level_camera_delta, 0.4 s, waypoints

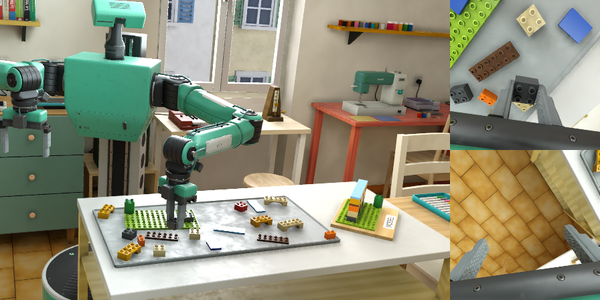R -528 514 1492, 1 100 0, 100 -1 -9, 110. L -80 649 1389, 0 100 -1, 72 -1 -69, 31. Base. Camera 1514, 3 29 96, 100 -9 0

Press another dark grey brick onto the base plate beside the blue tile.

R500500500 L461496601502540500470 B500500500
